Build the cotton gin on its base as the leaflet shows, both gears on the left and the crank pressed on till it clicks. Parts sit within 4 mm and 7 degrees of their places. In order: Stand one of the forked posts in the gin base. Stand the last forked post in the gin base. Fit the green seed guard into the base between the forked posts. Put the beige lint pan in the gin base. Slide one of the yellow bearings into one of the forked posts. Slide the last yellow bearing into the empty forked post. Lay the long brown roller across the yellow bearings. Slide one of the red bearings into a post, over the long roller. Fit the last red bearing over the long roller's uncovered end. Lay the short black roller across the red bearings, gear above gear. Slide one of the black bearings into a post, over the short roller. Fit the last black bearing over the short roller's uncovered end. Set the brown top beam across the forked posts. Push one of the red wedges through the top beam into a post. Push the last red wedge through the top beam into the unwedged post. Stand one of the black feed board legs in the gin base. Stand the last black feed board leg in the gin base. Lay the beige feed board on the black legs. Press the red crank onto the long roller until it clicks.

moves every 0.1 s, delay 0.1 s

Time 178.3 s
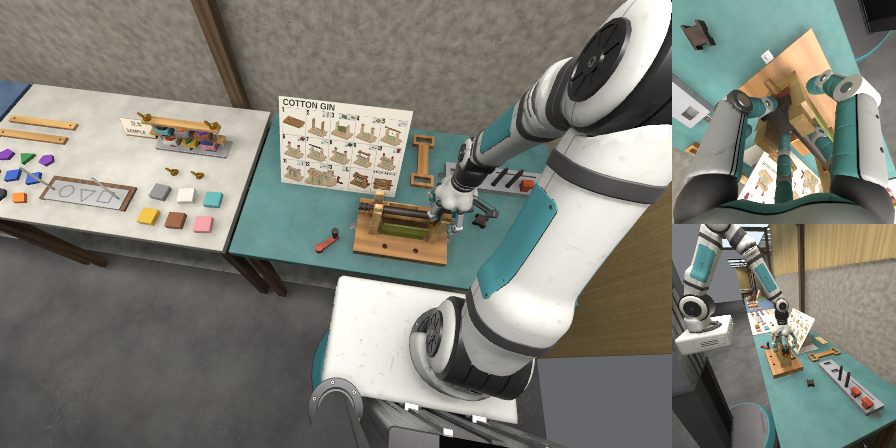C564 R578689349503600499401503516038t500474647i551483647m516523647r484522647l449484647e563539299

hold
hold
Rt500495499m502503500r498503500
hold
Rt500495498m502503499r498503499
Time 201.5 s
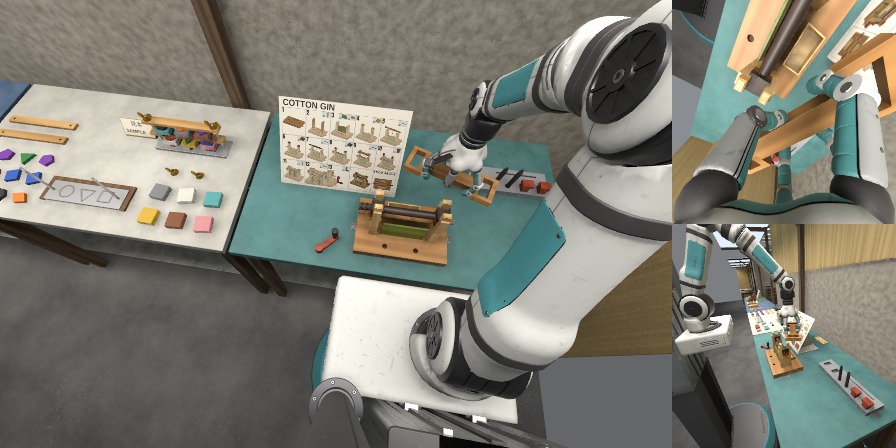C564 R573665359500600500545500589057t500494645i551483647m530543647r470543647l449484647e558533288

R461514473499480501500
R469515480500485501500
R481514488500491501500
R492510494500496501500
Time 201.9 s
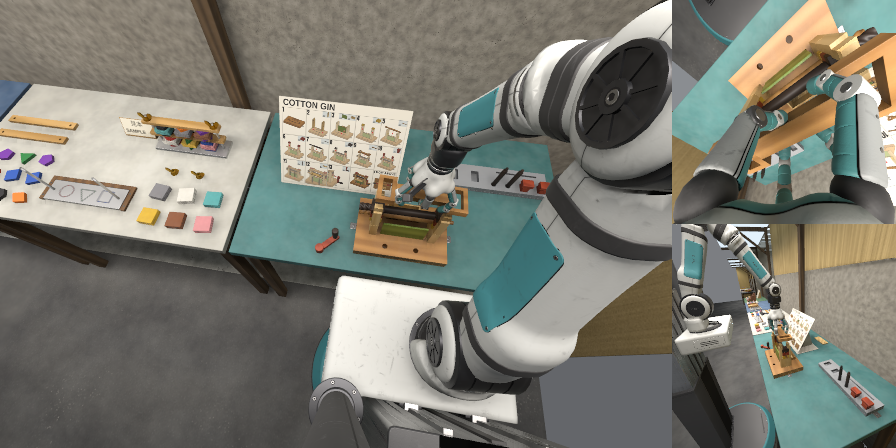C564 R557671349500600500518501598057t500494645i551483647m530542647r470543647l449484647e553531283

R497505498
R499502499500500500500
hold
hold
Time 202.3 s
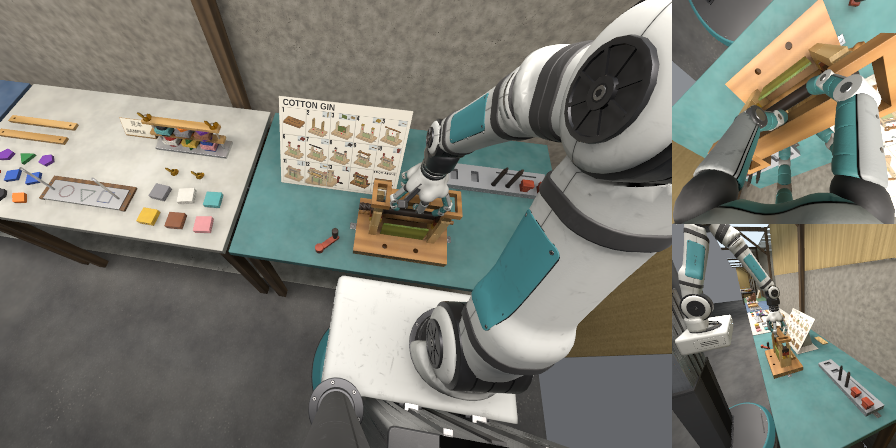C564 R555674348500600499516501599057t500494645i551483647m530542647r470543647l449484647e552532285

hold
R502504498503499500500
R502508497505499500500
R501509497504500500500
R501508498
